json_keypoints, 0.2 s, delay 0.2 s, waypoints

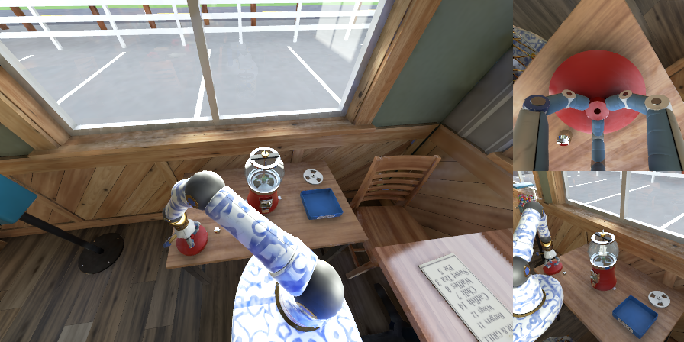R 367 424 33, -1 1 -100, 94 33 0, 26, tips 0 -23 131, 18 9 131, -18 10 131. Base. Head -7 49. Camera 17 141 883, 66 -8 -75, -12 -99 0
{"arm": {"points": [367.8, 422.5, 153.2, 345.4, 416.3, 33.2, 388.8, 431.4, 33.1], "thumb": [0.0, -22.6, 130.8], "index": [17.6, 9.0, 130.7], "middle": [-18.1, 9.5, 130.6]}, "base": [0.0, 0.0, 0.000], "head": [-0.121, 0.849]}

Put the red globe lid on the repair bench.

{"arm": {"points": [367.9, 423.6, 155.2, 346.6, 416.7, 35.3, 387.6, 430.9, 35.1], "thumb": [0.0, -22.6, 131.0], "index": [17.6, 9.0, 130.8], "middle": [-18.2, 8.9, 130.7]}, "base": [0.1, 0.1, -0.001]}
